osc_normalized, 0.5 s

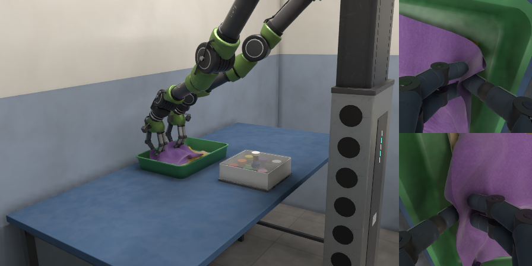R 669 -33 67, 1 14 -99, -100 4 0, 8, tips 0 -14 144, 12 10 146, -12 11 146. L 669 91 67, 0 0 -100, 100 7 0, 0, tips 0 6 143, 12 -6 145, -12 -6 145. Base. Camera -417 1225 555, 58 -77 -26, -80 -59 -3

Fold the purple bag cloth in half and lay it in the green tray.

[0.000, 0.000, 0.004, 0.000, 0.000, 0.000, 0.37, 0.000, -0.029, 0.002, 0.000, 0.041, 0.000, 0.000, 0.036, 0.002, 0.000, 0.000, 0.000, 0.000, 0.000, 0.000, 1.00, 0.000, 0.000, 0.000, 0.000, 0.000, 0.000, 0.000, 0.000, 0.000, 0.000, 0.000, 0.000]
